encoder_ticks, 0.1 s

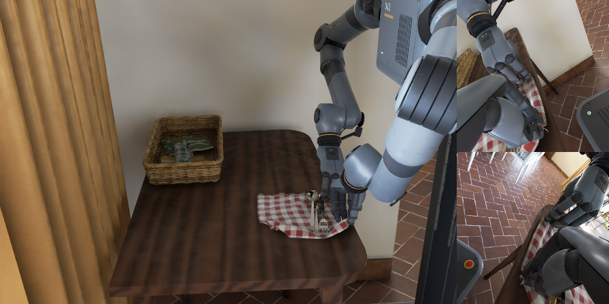R joints 24 63 -95 129 11 -29 10, 237 -53 16, 6 0 -100, 6 100 0, 0, tips 16 43 123, 24 50 125, 6 47 125, -13 48 121. L joints 56 69 -125 126 -24 -13 61, 234 91 36, -1 -1 -100, -9 100 -1, 0, tips 16 -37 124, 24 -50 125, 6 -48 125, -13 -48 121. Torso joints 724. Base. Camera 537 1063 648, -1 -92 -40, -100 3 -4
2326,2764,972,3517,2172,1718,2164,0,16,43,123,24,50,125,6,47,125,-13,48,121,2680,2828,623,3483,1779,1901,2746,0,16,-37,124,24,-50,125,6,-48,125,-13,-48,121,724,0,0,2048

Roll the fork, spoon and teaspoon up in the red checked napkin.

2327,2766,972,3519,2172,1718,2164,0,20,68,112,23,34,118,6,40,121,-13,48,121,2681,2829,623,3482,1779,1902,2746,0,21,-66,112,23,-34,118,6,-39,120,-13,-48,121,724,0,0,2048
